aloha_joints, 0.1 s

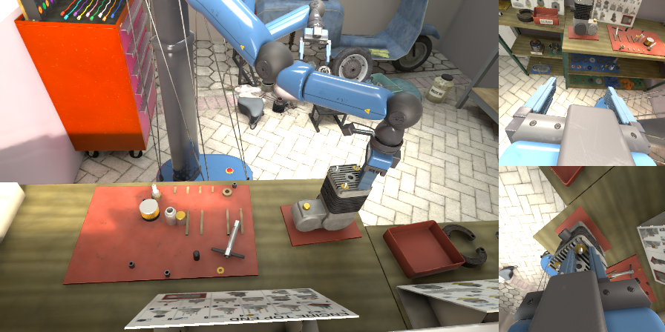R joints 11 56 43 0 -98 -17, 710 -334 233, 0 0 -100, 10 -99 0, 27. L joints 30 -6 126 63 -111 -68, 408 189 258, 33 -77 -54, -92 -39 0, 94. Torso joints 756. Base. Camera 612 -946 803, -24 65 -72, 90 43 8
[0.521, -0.106, 2.192, 1.100, -1.933, -1.181, 1.00, 0.186, 0.971, 0.750, 0.001, -1.717, -0.290, 0.29, 0.756, 0.000, 0.000, 0.000]

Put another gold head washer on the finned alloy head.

[0.523, -0.106, 2.192, 1.101, -1.934, -1.181, 1.00, 0.187, 0.973, 0.801, 0.001, -1.769, -0.290, 0.29, 0.756, 0.000, 0.000, 0.000]
